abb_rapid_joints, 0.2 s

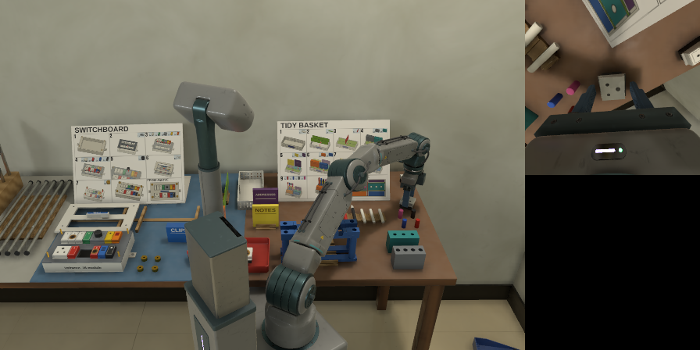R joints -28 57 -32 48 26 80 -113, 716 185 37, 0 -1 -100, 89 46 0, 63. Torso joints 318. Base. Camera -479 -755 1064, 44 72 -54, 85 -53 -2
MoveAbsJ [-28.1,57.3,-31.8,48.0,26.1,80.0,-112.7], vmax, fine, tool0;
g_MoveTo 62.6;
Set_torso [318.1];
Set_base [0.0,0.0,0.0];

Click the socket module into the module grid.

MoveAbsJ [-28.1,57.3,-31.8,47.9,26.0,80.2,-112.7], vmax, fine, tool0;
g_MoveTo 22.6;
